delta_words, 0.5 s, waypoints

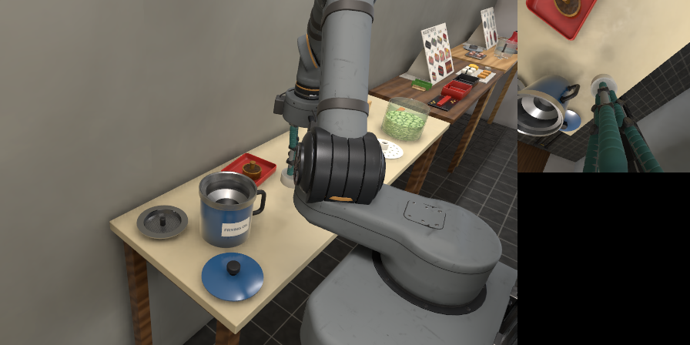R 144 511 823, 0 100 2, 65 -1 76, 16. Base. Camera 1462, 6 54 84, 99 -11 0

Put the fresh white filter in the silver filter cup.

R left 95 up 55 near 51 tipnear 1 close 16
